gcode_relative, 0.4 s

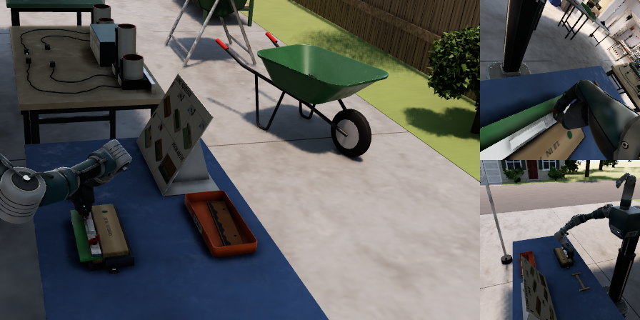R 442 -114 60, 1 -1 -100, -61 79 -1, 2, tips 15 39 124, 20 53 125, 4 60 125, -13 57 122, -28 55 109. Base. Camera 266 -1696 999, 34 84 -43, 94 -33 8

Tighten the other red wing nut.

G91 G1 X-1.3 Y3.1 Z0.1 A0.2 B0.1 C-16.4 S0.0
